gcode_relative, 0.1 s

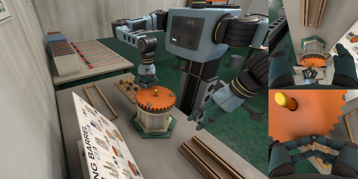R 348 15 163, 0 1 -100, 87 -50 -1, 10, tips 19 -11 109, 19 15 108, -19 7 108, -19 -6 108. L 319 330 215, 7 -42 -91, 98 17 0, 112, tips 19 66 131, 19 -66 131, -19 -66 131, -19 66 131. Base. Camera 704 511 538, -42 -73 -54, -86 50 -1

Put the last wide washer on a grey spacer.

T1 G91 G1 X0.0 Y0.0 Z0.0 A0.0 B0.0 C0.0 S6.6
T1 M100 (thumb) 0.0 -1.3 1.3
T1 M100 (index) 0.0 2.0 1.0
T1 M100 (middle) 0.0 1.0 1.2
T1 M100 (ring) 0.0 -0.9 1.6
